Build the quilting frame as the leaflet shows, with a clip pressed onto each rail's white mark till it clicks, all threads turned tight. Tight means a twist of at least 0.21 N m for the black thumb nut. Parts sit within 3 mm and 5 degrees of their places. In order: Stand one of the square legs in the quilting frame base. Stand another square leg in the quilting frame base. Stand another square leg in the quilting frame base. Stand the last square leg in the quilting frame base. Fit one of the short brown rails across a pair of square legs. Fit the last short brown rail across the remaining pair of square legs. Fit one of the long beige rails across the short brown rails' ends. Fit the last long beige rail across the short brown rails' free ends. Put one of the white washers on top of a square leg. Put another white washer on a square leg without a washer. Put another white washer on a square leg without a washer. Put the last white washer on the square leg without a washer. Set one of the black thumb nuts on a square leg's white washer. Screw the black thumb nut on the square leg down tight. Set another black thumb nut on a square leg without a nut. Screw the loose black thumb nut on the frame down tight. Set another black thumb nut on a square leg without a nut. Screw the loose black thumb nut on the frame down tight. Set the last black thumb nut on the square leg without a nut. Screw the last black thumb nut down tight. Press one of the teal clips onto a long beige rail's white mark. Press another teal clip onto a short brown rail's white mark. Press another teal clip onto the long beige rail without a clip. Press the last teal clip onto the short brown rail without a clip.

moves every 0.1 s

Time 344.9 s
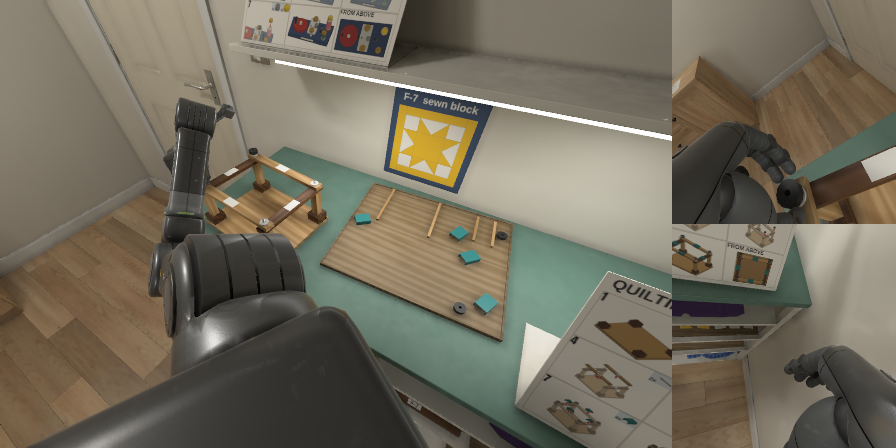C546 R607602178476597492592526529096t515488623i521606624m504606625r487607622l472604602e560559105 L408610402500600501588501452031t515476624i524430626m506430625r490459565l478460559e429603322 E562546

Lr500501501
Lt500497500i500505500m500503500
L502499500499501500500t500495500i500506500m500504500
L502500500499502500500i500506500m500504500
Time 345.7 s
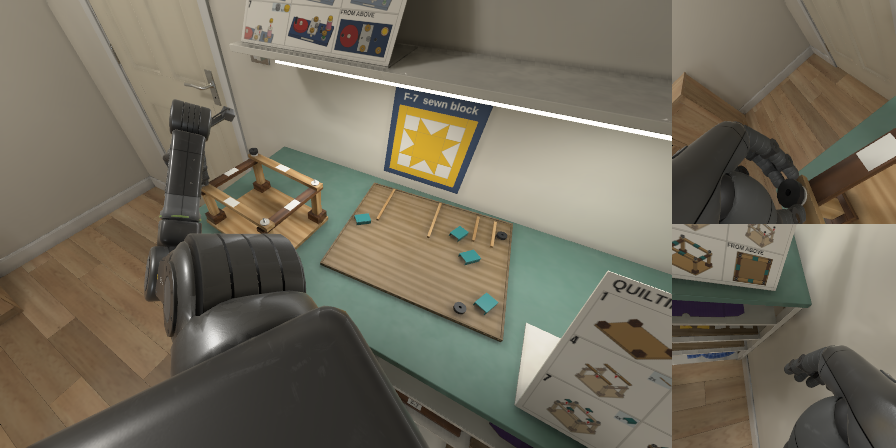C546 R607602178476597492592526529096t515488623i521606624m504606625r487607622l472604602e560559105 L408610401500600500576500436022t515474625i524437626m506436625r490460566l478460559e428604319 E562546

L500500498500556500500t501484496i499506498m500503498r500500497l501500497
L500499498500558500500t500483496i499508498m500505498
L500499499501559500500i498510498m500506498r500500497
L500499500501559499500i498511497m500507498r500500497l500500498
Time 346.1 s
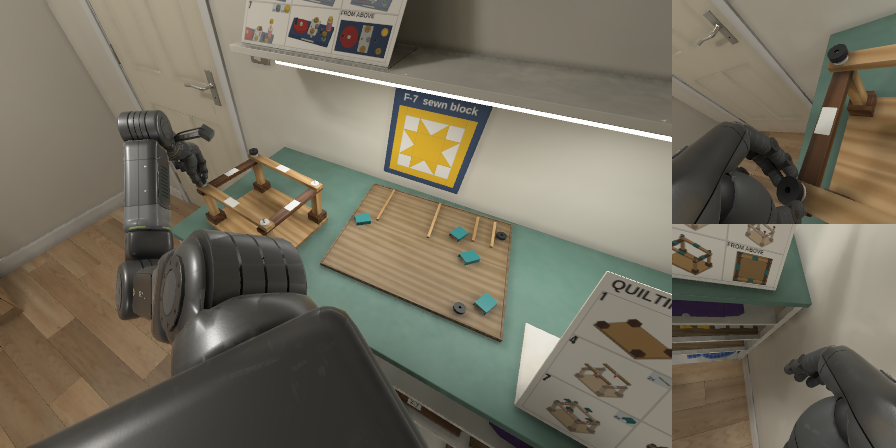C546 R607603178476597493592526529096t515488623i521606624m504606625r487607622l472604602e560559106 L408611401500600499517499402020t516470624i524435626m506435625r490460564l479460556e421601312 E562546

L500499501501558499500m500507497l500500498
L500499501500559500500r500500497l500499498
L500499500500559500500
L501499500500556500500i498510497r500499497l501499498
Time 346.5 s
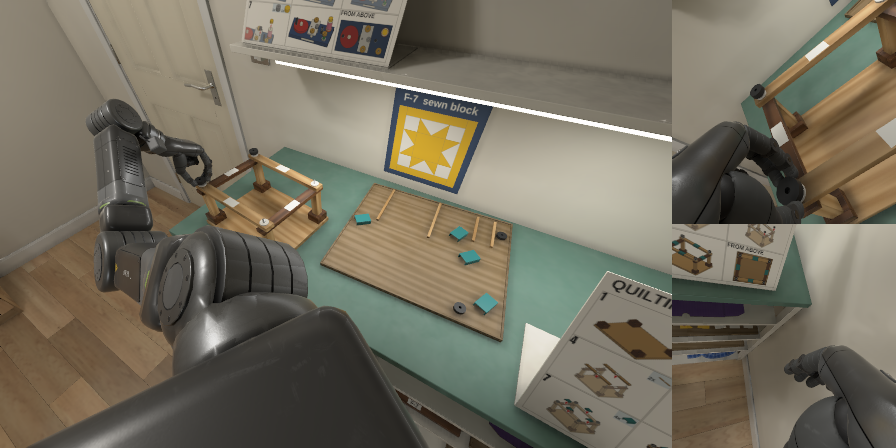C546 R607603179476597493592526529096t515488623i521606624m504606625r487607622l472604602e560559106 L408611401500600499432500426020t515470624i524436626m506435625r490460560l478460554e417588320 E562546

L501499500500548499500
L501499500500540500500r500499498l500499498
L501499500500535500500
L501498500500523500500
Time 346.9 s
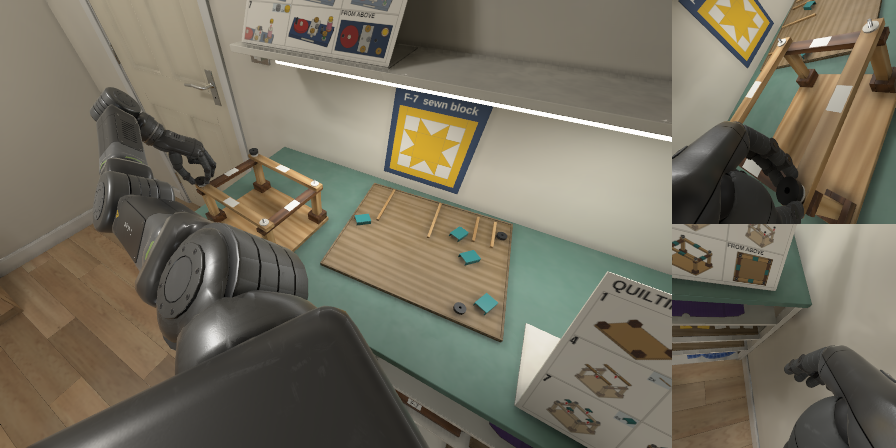C546 R607602178476597492592526529096t515488623i521606624m504606625r487607622l472604602e560559106 L408611401501600500403501477020t515470624i524436626m506435625r490459558l478458552e420571335 E562546

Lr500499499l500500499
hold
hold
Lr500499499
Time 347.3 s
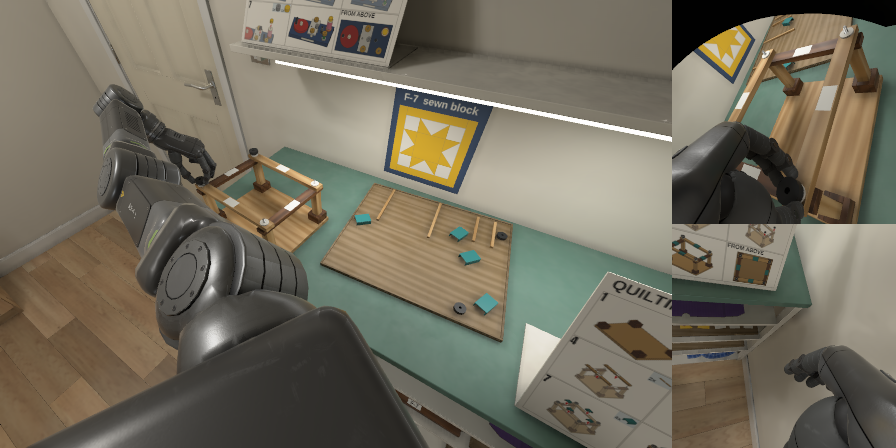C546 R607602178476597492592525529096t515488623i521606624m504606625r487607622l472604602e560559105 L408611401501600499401501486020t515470624i524436626m506435625r490459557l478458551e422567338 E562546

hold
Lt500488497i499508498m500505499
L502499499t500496499i499503499m500502499
L502499499500497500500t500501500i500499500m500499500r500501501
L502499500500486500500t500501500
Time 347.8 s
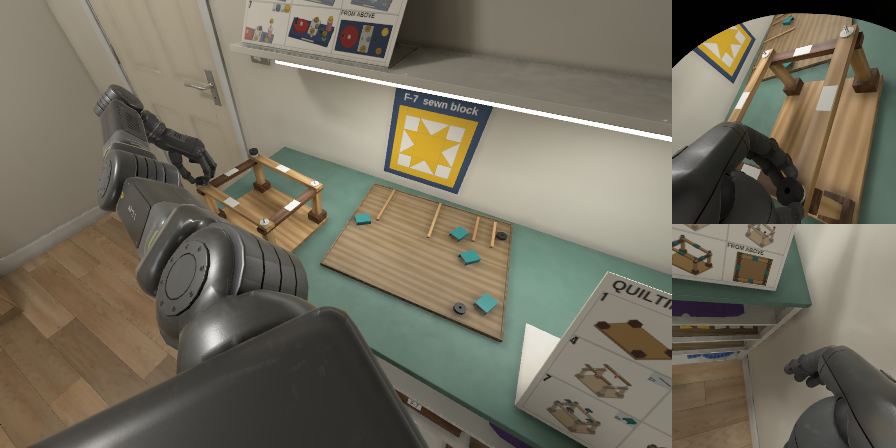C546 R607602178476597492592525529096t515488623i521606624m504606625r487607622l472604602e560559105 L408611401501600499401501484022t515472624i524436626m506434625r490458556l478458551e422568337 E562546

L502499500500473500500t500501500i500498500m500498500
L502499499500464500500t500502500i500498500m500498500
L502499499500457500500t500505500i500494500m500495500r500500501l500500501
L502499499500451500500i499494499r500500502l500501504
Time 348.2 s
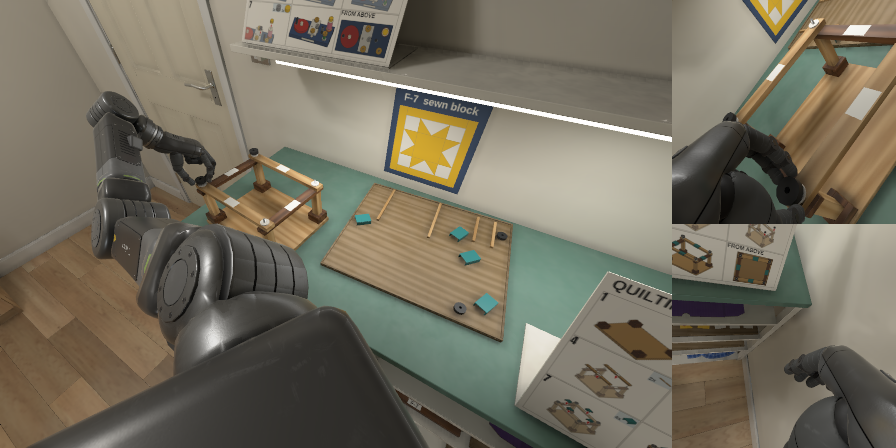C546 R607602178476597492592525529096t515488623i521606624m504606625r487607622l472604602e560559106 L408611402500600499419500442027t515474624i524432626m506431625r490459557l478458551e417583325 E562546

L502499499501448500500t500503500i499496499m500498500r500501506l500501503
L503498500501446500500i500500499r500501504l501502505e506536470
L503498500500447500500i500501500l500500503
L503498500500447500500r500500502l500500503
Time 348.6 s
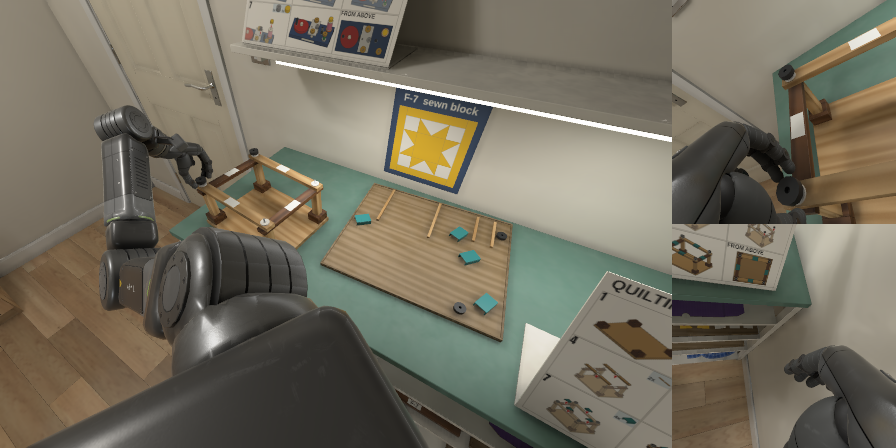C546 R607603179476597492592525529096t515488623i521606624m504606625r487607622l472604602e560559106 L408611402500600500479500402033t514477624i524429625m506429625r490460562l478460556e418597313 E562546

L502499500500447500500l500500502
L502499501500447500500r500500502
L501499501500447500500r500500502
L501498501500447500500r500500502l501500501
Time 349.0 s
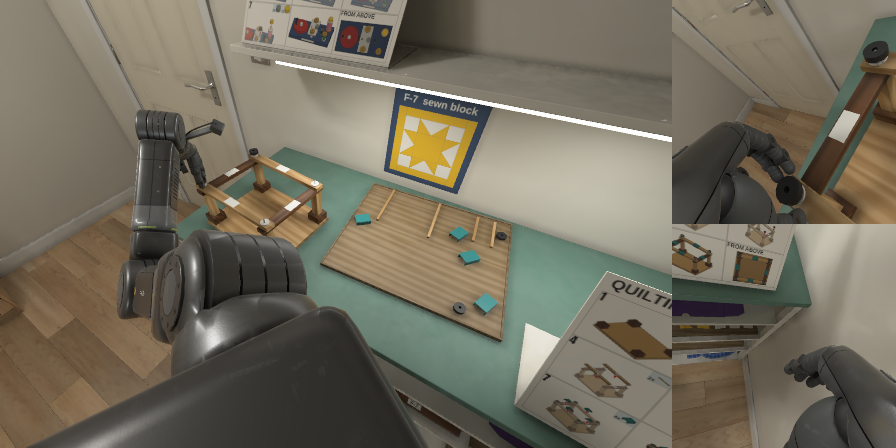C546 R607603179476597492592526529096t515488623i521606624m504606625r487607622l472604602e560559106 L408611402501600500542500409033t514477624i524429625m506429625r490460564l478460558e423602313 E562546

L501499500500447500500
L501499500499450501500
L501499500499467501500l500501501
hold
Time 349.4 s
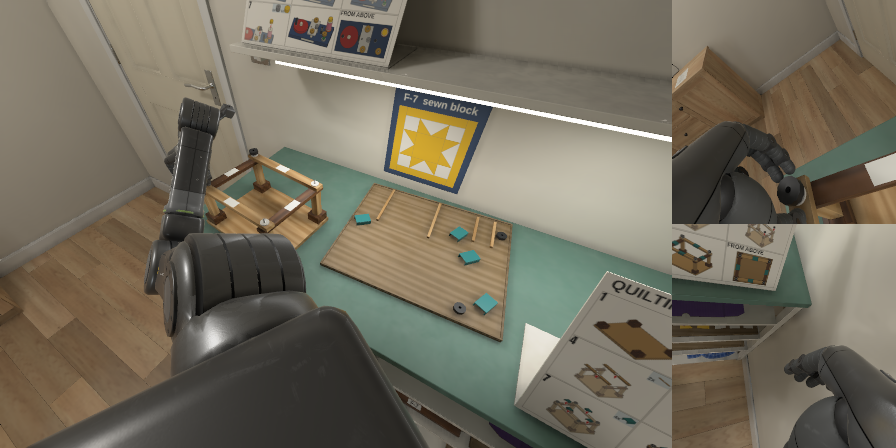C546 R607603178476597492592526529096t515488623i521606624m504606625r487607622l472604602e560559105 L408611402500600502592501461033t515477624i524429625m506429625r490460566l479460559e429602323 E562546

L501499500499497500500
hold
hold
L502499500500501500500t500495500i500505500m500505500
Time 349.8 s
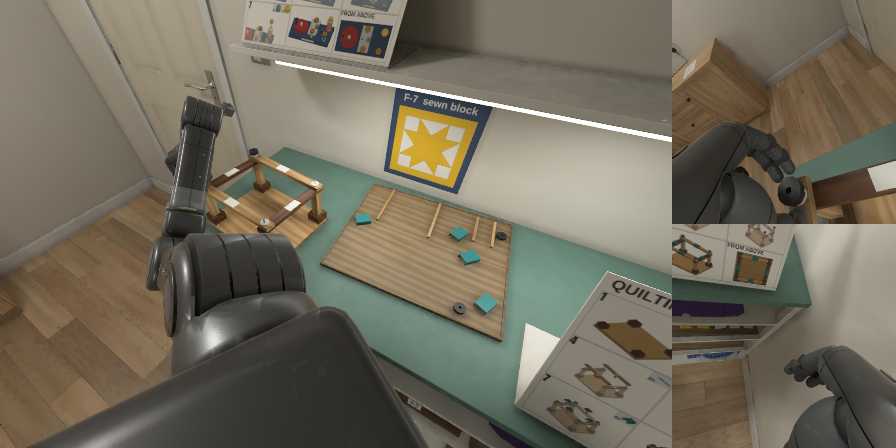C546 R607603178476597493592525529096t515488623i521606624m504606625r487607622l472604602e560559106 L408611402500600501593501463033t515477624i524429625m506429625r490460566l479461560e429601324 E562546

L502499500500502500500
L501500500500503500500t500495500i500505500m500505500
L501500500499508500500t500495500i500505500m500505500
L501500500499524500500t501500500i500505500m500499500
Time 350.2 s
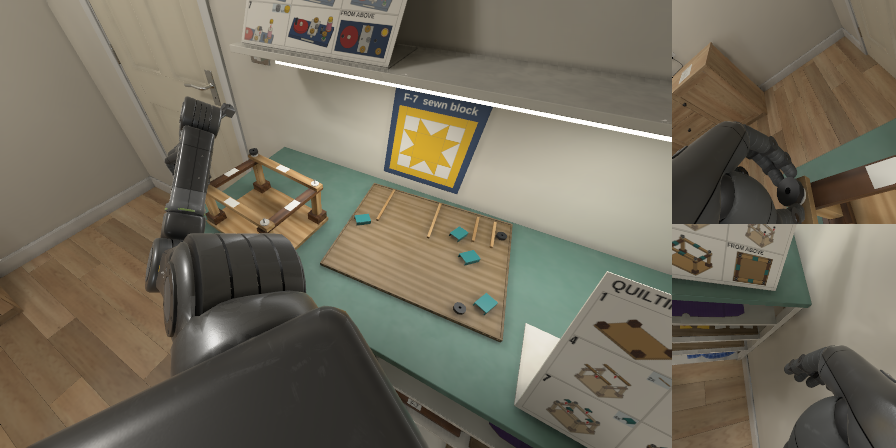C546 R607603178476597492592526529096t515488623i521606624m504606625r487607622l472604602e560559106 L408611402500600501591500458023t515473625i524435625m506434625r490460566l479461560e429602323 E562546

L501500499500542500500t500497499i500501499m500501499
L500500498500552500500t501491497i499503498m500503498r500500499l500499498e483504470
L500499499500554500500t500484496i499505498m500507498r500500497l501500497
L500499500501553500500t500484496i499508498m500507498
